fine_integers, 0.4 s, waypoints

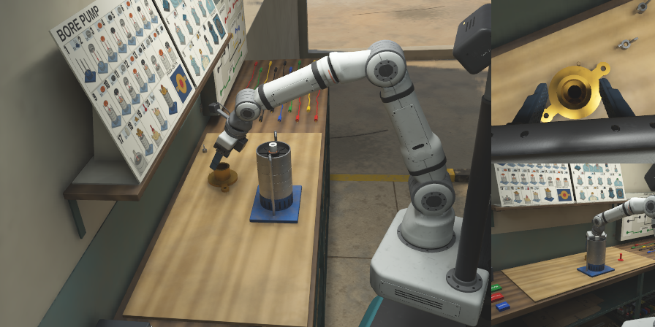R 637 189 82, 50 4 -87, 7 -100 0, 66. Base. Camera -178 1280 871, 48 -71 -51, -86 -51 -9
63723,18897,8224,-30123,-1065,-8094,6631,0,0,0

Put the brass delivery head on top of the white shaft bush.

63686,18913,4979,-30120,-1059,-8129,6631,-5,1,0
